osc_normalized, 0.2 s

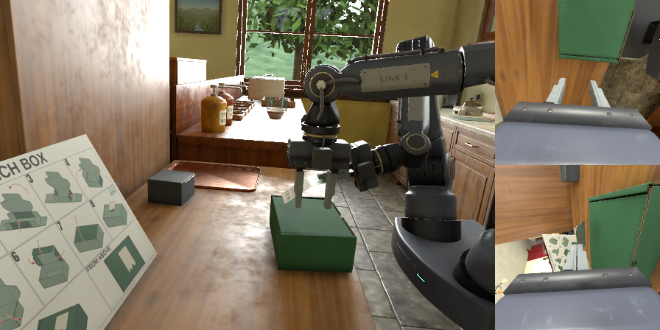R 430 -2 167, 94 -1 -35, -35 0 -94, 0. L 490 181 171, 0 0 -100, -100 0 0, 47. Base. Camera 641 852 419, -3 -97 -26, -100 2 5

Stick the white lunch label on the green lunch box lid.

[-0.028, 0.146, -0.063, 0.000, 0.000, 0.000, 1.00, 0.000, 0.000, 0.000, 0.000, 0.000, 0.000, 0.15, 0.000, 0.000, 0.000]
